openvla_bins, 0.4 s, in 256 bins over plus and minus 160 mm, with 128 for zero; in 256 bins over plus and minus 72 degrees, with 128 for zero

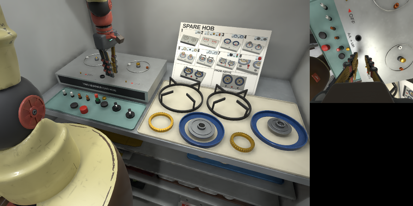R -197 -150 849, 1 76 65, 53 -56 64, 24. Base. Camera 1381, -1 -75 -66

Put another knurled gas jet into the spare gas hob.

114 141 118 128 93 98 47 128 128 128
